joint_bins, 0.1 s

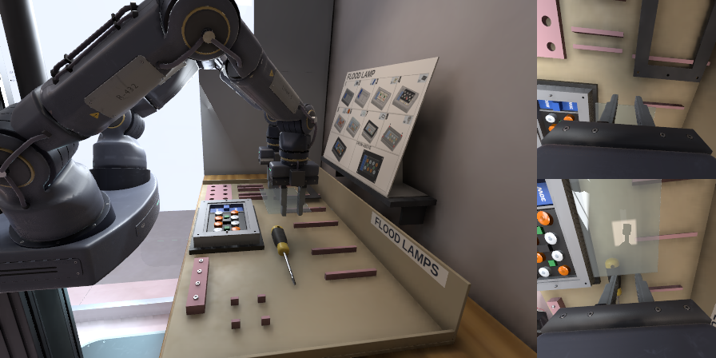R joints -1 55 25 84 -47 61 -44, 527 -69 90, 0 -1 -100, 100 0 0, 30. L joints -2 48 12 88 -37 55 -56, 526 132 90, 0 1 -100, 100 0 0, 30. Torso joints 529. Base. Camera 369 -672 365, 15 94 -30, 99 -15 2

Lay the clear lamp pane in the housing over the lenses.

128 121 127 143 127 121 135 69 126 122 127 143 126 121 135 69 128 128 128 128
